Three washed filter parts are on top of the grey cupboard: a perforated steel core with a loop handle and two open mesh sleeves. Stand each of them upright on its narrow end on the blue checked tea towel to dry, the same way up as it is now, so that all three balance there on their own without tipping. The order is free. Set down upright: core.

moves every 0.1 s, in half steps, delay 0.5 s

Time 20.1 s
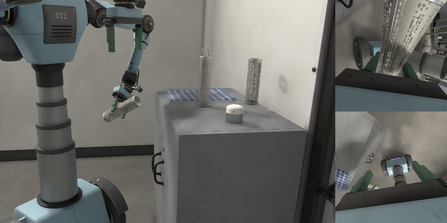C517 R466521496500600500441500419110e407478450 L443601602483569430437438454057e468492663

L572420524487490472500e508440469
L577426524487488472500
L582432525487488470500
L586442526489488468500
L589452525493486469500
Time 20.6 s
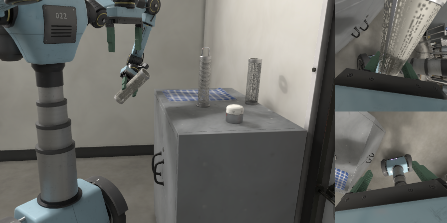C517 R466521496500600500441500419110e407478450 L457576609501558419427445460057e475470654

L591462523496484468500
L594470522498484468500
L597484523500482469500
L601496524502482469500
L599508523505482472500
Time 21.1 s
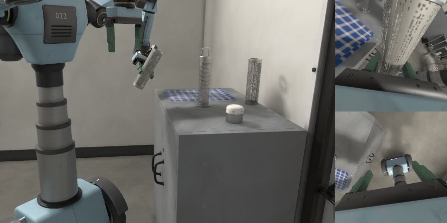C517 R466521496500600500441500419110e407478450 L479557616525546415418463456057e473458651

L595518522506482475500
L574522517507486481500
L549518510505490489500
L523510506503494495500
L506504501
